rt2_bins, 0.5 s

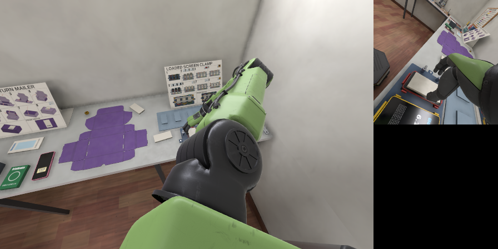R 218 -534 91, 1 1 -100, 83 56 1, 63, tips 15 8 124, 24 85 125, 6 86 125, -10 40 66. Base. Head -68 53. Camera 78 -70 788, 23 -56 -79, -93 -37 0

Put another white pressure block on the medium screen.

0 171 94 133 121 103 77 87 128 128 128 128 128 128 128 128 128 128 128 128 128 128 128 128 128
